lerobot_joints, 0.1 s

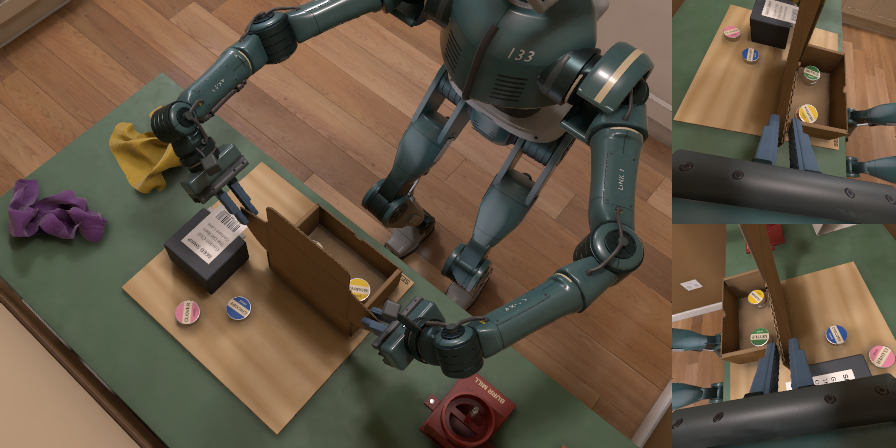R joints 76 27 -52 50 -76 91 -68, 612 -148 187, -2 72 -69, 100 0 -2, 13. L joints 89 33 -85 52 -50 79 -74, 609 154 188, -1 -71 -70, -100 0 0, 13. Torso joints 362. Base. Camera 957 352 1290, -35 -29 -89, -67 74 2
{"right_j1.pos": 76.4, "right_j2.pos": 26.9, "right_j3.pos": -51.9, "right_j4.pos": 49.9, "right_j5.pos": -76.2, "right_j6.pos": 91.1, "right_j7.pos": -68.4, "right_grip.pos": 12, "left_j1.pos": 89.4, "left_j2.pos": 33.0, "left_j3.pos": -84.8, "left_j4.pos": 52.1, "left_j5.pos": -49.9, "left_j6.pos": 79.4, "left_j7.pos": -74.0, "left_grip.pos": 12, "t1.pos": 362.5, "forward.pos": 0.0, "left.pos": 0.0, "turn_left.pos": 0.0}

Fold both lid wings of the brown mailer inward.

{"right_j1.pos": 76.4, "right_j2.pos": 26.9, "right_j3.pos": -51.9, "right_j4.pos": 49.9, "right_j5.pos": -76.2, "right_j6.pos": 91.1, "right_j7.pos": -68.4, "right_grip.pos": 11, "left_j1.pos": 89.4, "left_j2.pos": 33.0, "left_j3.pos": -84.8, "left_j4.pos": 52.0, "left_j5.pos": -49.9, "left_j6.pos": 79.5, "left_j7.pos": -74.1, "left_grip.pos": 11, "t1.pos": 362.5, "forward.pos": 0.1, "left.pos": 0.0, "turn_left.pos": 0.0}
